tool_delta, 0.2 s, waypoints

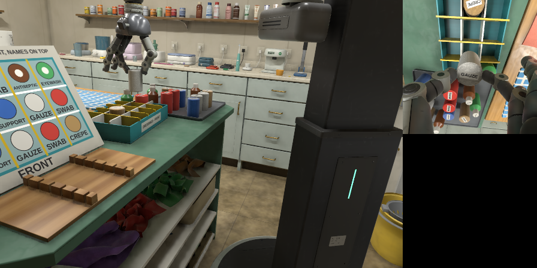R -226 114 1010, 0 100 0, -97 0 25, 41, tips 0 -34 175, 30 95 176, 0 31 177, -30 99 175. Base. Camera 1109, 2 33 95, 100 -5 0

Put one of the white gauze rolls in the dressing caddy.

R507503522499500500485t500523493i500500500m500466487r500500500 B500500500
